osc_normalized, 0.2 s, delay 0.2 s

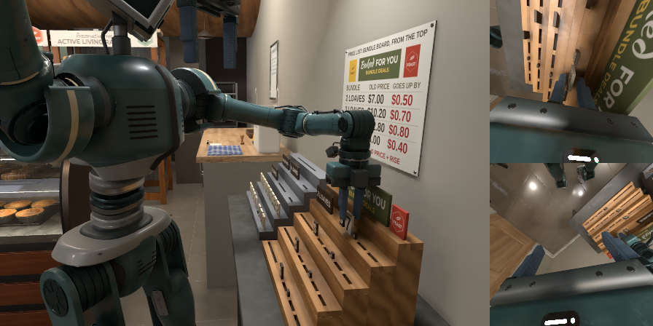R 301 -81 1343, 0 0 -100, 0 100 0, 110. L 501 192 1012, 0 0 -100, 87 50 0, 22. Base. Camera 571 -542 1288, -41 89 -22, 91 42 0

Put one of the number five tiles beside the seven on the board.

[0.000, 0.000, 0.000, 0.000, 0.000, 0.000, -1.00, -0.084, 0.084, 0.101, 0.000, 0.000, 0.000, 0.60, 0.000, 0.000, 0.000]
